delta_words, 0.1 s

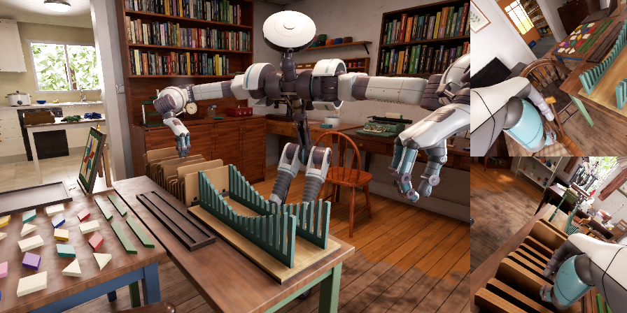R -258 325 1287, -1 100 1, 60 1 -80, 17, tips 21 39 153, 30 77 155, 6 77 154. L 355 207 515, 0 100 0, 97 0 23, 17, tips 19 -40 153, 30 -78 155, 6 -78 155. Base. Camera 487, 0 26 97, 100 1 0

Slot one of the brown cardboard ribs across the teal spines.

R down 14 tipaway 0 open 1t500500500i500500500m500500500 L right 0 close 1t500500500i500500500m500500500 B500500500
